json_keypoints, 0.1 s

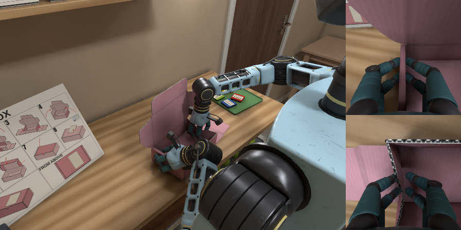R 451 -110 23, 0 0 -100, -21 98 0, 8, tips 18 -12 131, 19 13 131, -19 12 130, -19 -13 131. L 441 97 39, 75 18 -63, 19 -98 -5, 3, tips 19 9 129, 19 -10 130, -19 -9 128, -19 10 128. Base. Camera 7 426 659, 59 -52 -61, -66 -75 1
{"right": {"points": [450.3, -109.5, 142.6, 453.6, -123.7, 22.7, 447.6, -95.9, 22.6], "thumb": [17.5, -11.9, 130.9], "index": [18.6, 12.7, 130.8], "middle": [-18.6, 11.7, 129.9], "ring": [-18.6, -13.0, 131.5]}, "left": {"points": [350.0, 75.4, 115.0, 442.7, 86.2, 38.7, 438.3, 108.5, 39.9], "thumb": [18.7, 8.9, 128.8], "index": [18.6, -10.0, 129.7], "middle": [-18.6, -9.1, 128.2], "ring": [-18.6, 10.0, 128.1]}, "base": [0.0, 0.0, 0.000]}

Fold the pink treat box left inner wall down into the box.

{"right": {"points": [451.8, -112.2, 143.1, 457.2, -137.5, 23.2, 446.9, -87.4, 23.1], "thumb": [18.5, -23.9, 130.9], "index": [18.6, 22.7, 130.8], "middle": [-18.6, 22.7, 130.9], "ring": [-18.6, -24.0, 130.5]}, "left": {"points": [349.9, 69.1, 108.6, 443.3, 84.7, 34.1, 439.4, 104.2, 36.0], "thumb": [18.6, -11.9, 116.7], "index": [18.6, 21.8, 107.8], "middle": [-18.6, 19.2, 109.6], "ring": [-18.6, -15.7, 111.3]}, "base": [0.0, 0.0, -0.001]}
